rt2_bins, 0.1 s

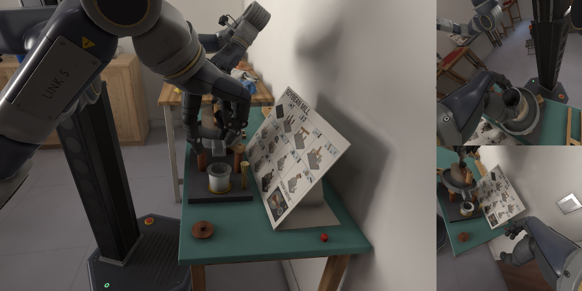R 441 -327 1100, 0 0 -100, 55 83 0, 38, tips 15 20 125, 24 73 126, 6 73 125, -10 40 66, -21 39 59. L 316 129 1039, -22 9 -97, 44 90 -1, 48, tips 16 -16 124, 24 -79 125, 6 -79 125, -10 -43 56, -22 -42 51. Base. Camera 544 -669 1301, -23 83 -51, 96 26 -1

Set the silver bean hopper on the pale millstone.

0 128 128 128 128 128 128 153 128 128 128 128 128 128 128 128 128 128 128 128 128 128 128 128 128 127 128 128 128 168 128 128 128 128 128 128 128 128 128 128 128 128 128 128 128 128 128 128
